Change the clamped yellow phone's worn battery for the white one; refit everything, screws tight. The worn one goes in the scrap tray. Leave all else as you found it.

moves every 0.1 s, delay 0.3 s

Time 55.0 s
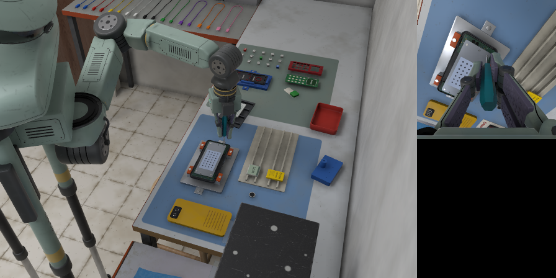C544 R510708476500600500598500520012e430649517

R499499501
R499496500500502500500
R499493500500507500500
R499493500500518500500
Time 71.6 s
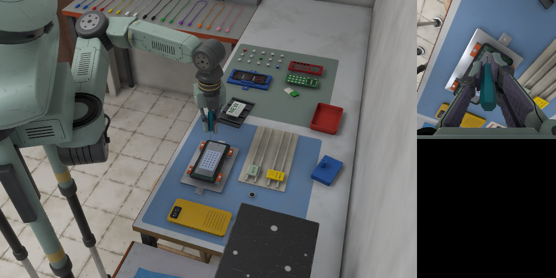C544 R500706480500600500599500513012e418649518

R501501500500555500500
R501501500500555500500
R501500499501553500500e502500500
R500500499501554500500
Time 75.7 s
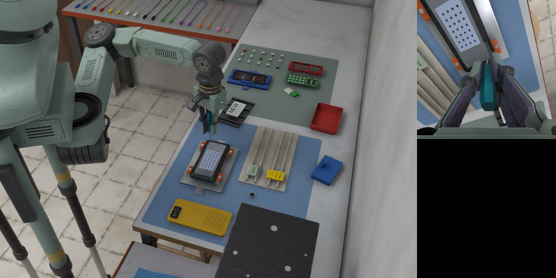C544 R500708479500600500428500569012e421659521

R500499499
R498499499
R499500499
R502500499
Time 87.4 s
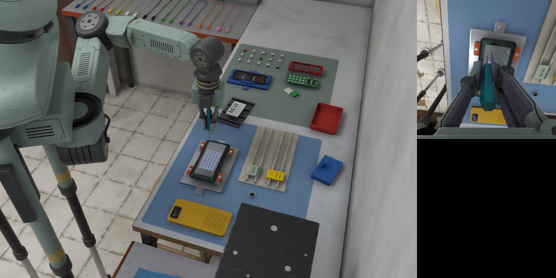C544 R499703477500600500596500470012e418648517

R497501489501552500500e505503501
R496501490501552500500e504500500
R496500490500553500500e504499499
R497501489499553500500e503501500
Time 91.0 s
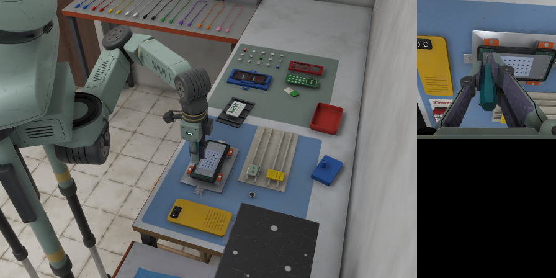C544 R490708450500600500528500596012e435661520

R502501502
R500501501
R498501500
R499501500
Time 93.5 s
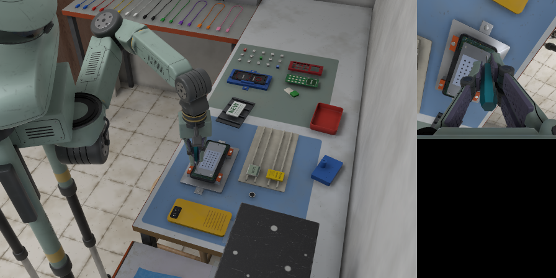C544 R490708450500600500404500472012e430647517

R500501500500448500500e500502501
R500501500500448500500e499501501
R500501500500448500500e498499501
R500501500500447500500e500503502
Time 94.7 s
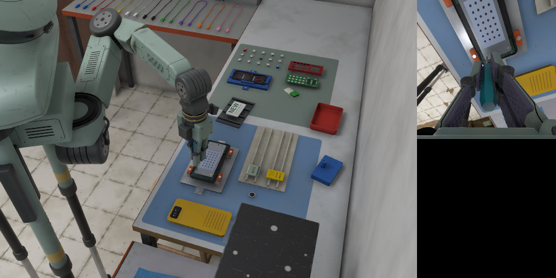C544 R490708450500600500586500449012e429646516

R500501500500451500500e494482493
R500501500500469500500e498493497
R500500500500488500500
R500497500e501505502
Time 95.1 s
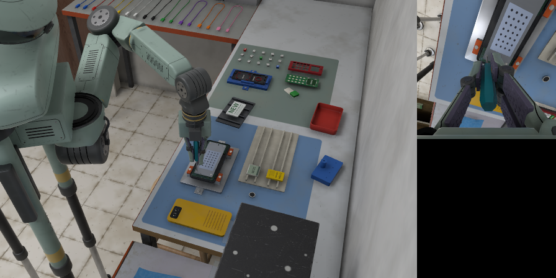C544 R490708450500600500599500514012e427642515

R500494500500504500500e503510504
R500494500500522500500e507518507
R500498500500542500500e510525509
R501500500500552500500
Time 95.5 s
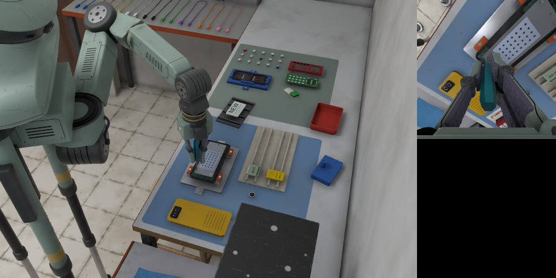C544 R490707450500600500591500541012e427642515

R501501500500554500500e509520505
R500500500501555500500
R500500500501555500500
R501500500500554500500
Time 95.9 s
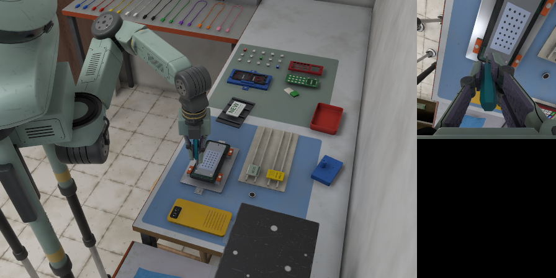C544 R490706450500600500600500492012e430650518

R501501500500554500500e504512503
R500501500500554500500e503507501
R500500500500555500500e500500500
R500500500500555500500e500500500
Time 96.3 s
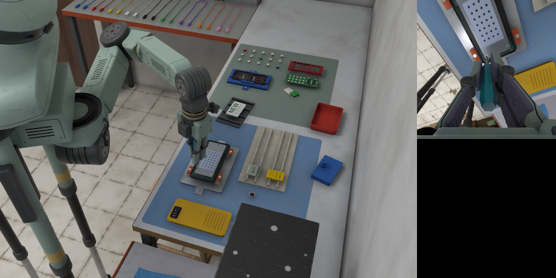C544 R490706450500600500564500423012e434659520

R500500500500554500500e498497500
R500501499500555500500e500502501
R500501500500555500500e500499499
R500500500500555500500e501502500
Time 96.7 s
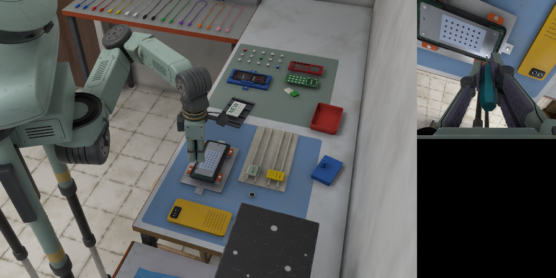C544 R490707450500600500491500400012e435660520

R500500500500555500500e500500500
R500500499500554500500e502503500
R500501500500555500500e500501500
R500500500500554500500e498495499
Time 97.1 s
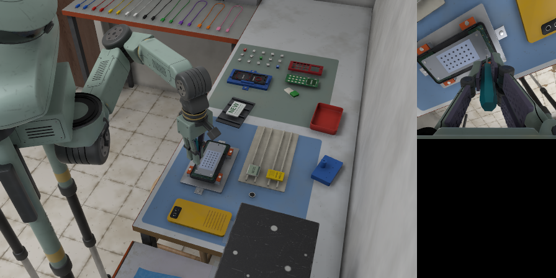C544 R490707450500600500416500445012e435660520

R499500500500555500500e499497499
R499500500500555500500e500499499
R500501500500554500500e502504500
R500500500500555500500e500500500
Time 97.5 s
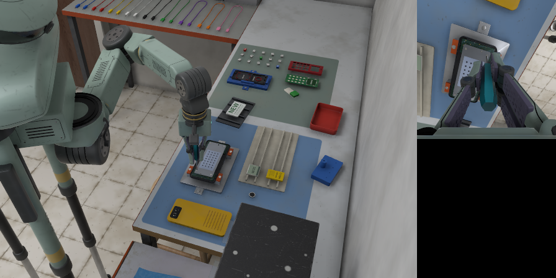C544 R490707450500600500402500522012e434660520

R500500500500551500500e500500500
R500502500501533500500
R501504500500513500500
R500503499500502500500
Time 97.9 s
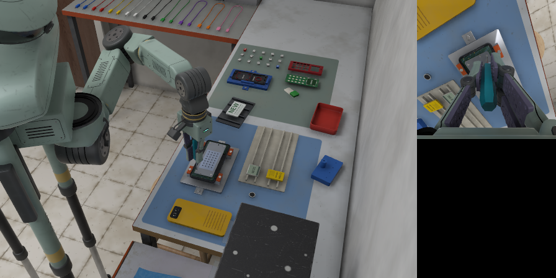C544 R490707450500600500446500584012e434660520

R499501498
R499501500
R500501502
R499501501
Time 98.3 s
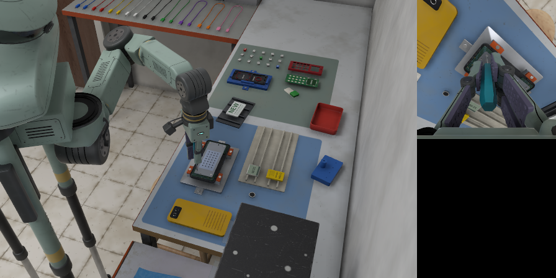C544 R490708450500600500464500593012e435661520

R498501499
R499501500
R500501503
R500501502
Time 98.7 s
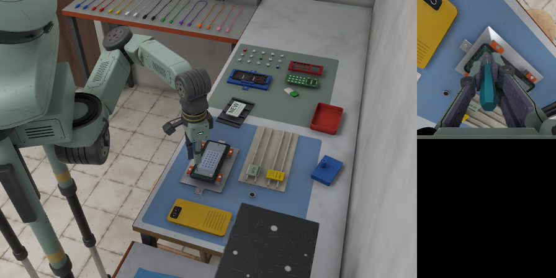C544 R490708450500600500464501593012e435662520

R500502500
hold
hold
R500501500
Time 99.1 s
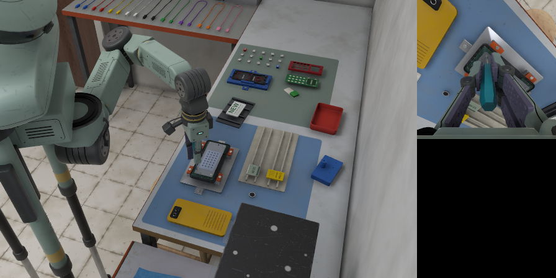C544 R490708450500600499464501593012e434662520

hold
R500501500500496500500
R500501500500478500500
R500501500500458500500
R500501500500447500500
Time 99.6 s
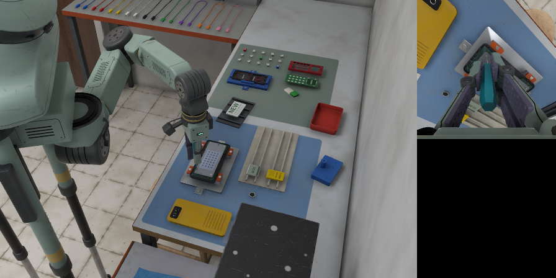C544 R490708450500600500464500593012e435662520

R500501500500446500500e490471493
R501501500500445500500
R501501500500445500500e494480494
R500501500500445500500e497490497
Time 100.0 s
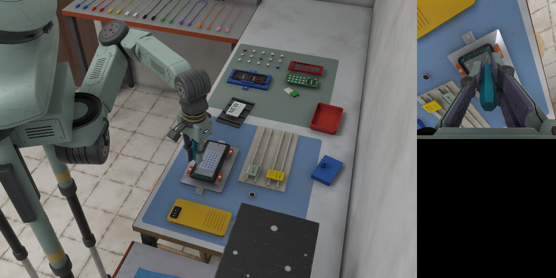C544 R490708450500600500418500557012e431652518

R500501500500446500500e499497499
R500501500500446500500e499497499
R500501500500446500500e502504501
R500501500500445500500e500503502
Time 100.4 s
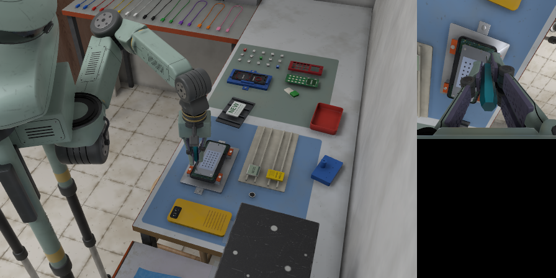C544 R490708450500600500402500480012e429646516

R500501500500445500500e500503502
R500501501499446500500e498498499
R500501501500445500500e499499500
R500501500500445500500e500502501
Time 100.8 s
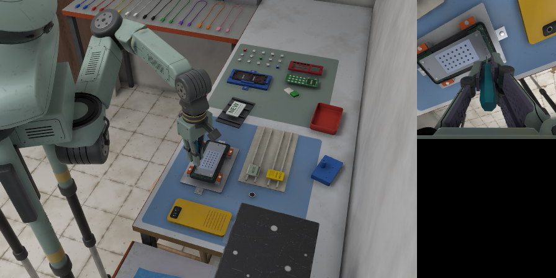C544 R490708450500600501437500422012e429646516

R500501500500446500500e500500500
R500501500500446500500e501503501
R500501500500445500500e498498500
R500501500500446500500e500500500
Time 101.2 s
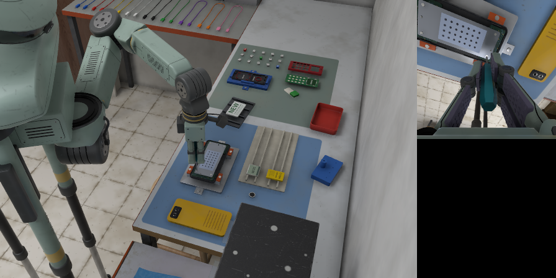C544 R490708450500600500521500402012e429646516

R500501500500446500500e499499500
R500501500500447500500e501501500
R500501500500446500500e497492497
R500501500500446500500
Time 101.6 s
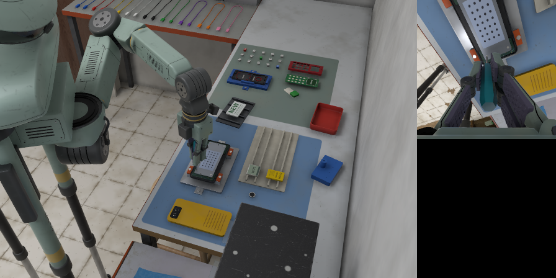C544 R490708450500600500585500447012e429646516

R500501499501449500500e498489496
R500501500501468500500e502502501
R500500500500488500500
R500497500
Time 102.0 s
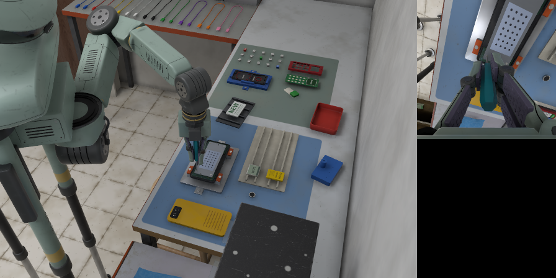C544 R490708450500600500597500523012e427641515

R500494500500504500500
R500494500500522500500
R501498500500542500500
R501500500500553500500e513530509
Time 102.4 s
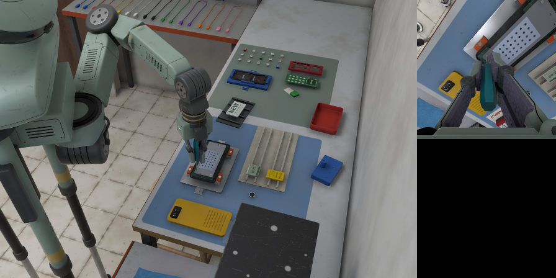C544 R490708450500600500591500541012e427642515

R501500500500553500500e510524507
R500500501500553500500
R500501501501554500500
R500501500501554500500
